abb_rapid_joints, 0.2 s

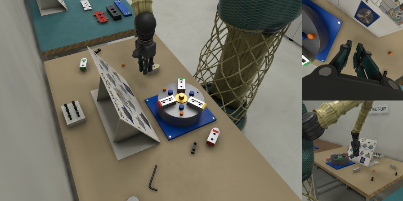R joints 120 19 32 108 113 41 65, 695 -103 137, 0 0 -100, -4 -100 0, 16. Torso joints 804. Base. Camera 1217 495 832, -44 -47 -76, -74 68 1
MoveAbsJ [119.9,19.4,32.3,107.7,112.8,40.6,65.0], vmax, fine, tool0;
g_MoveTo 16.4;
Set_torso [803.8];
Set_base [0.0,0.0,0.0];

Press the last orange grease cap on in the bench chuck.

MoveAbsJ [120.5,26.0,29.9,110.1,108.6,40.8,51.6], vmax, fine, tool0;
